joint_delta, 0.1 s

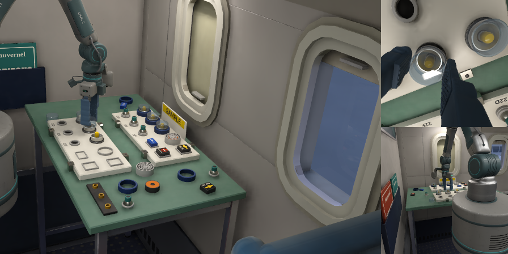R joints -12 31 124 0 25 53, 457 91 63, 0 0 -100, 66 75 0, 45. Torso joints 159. Base. Camera -18 -1403 755, 47 78 -41, 88 -47 9

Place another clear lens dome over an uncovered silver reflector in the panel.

R499512501500487500497 B500500500
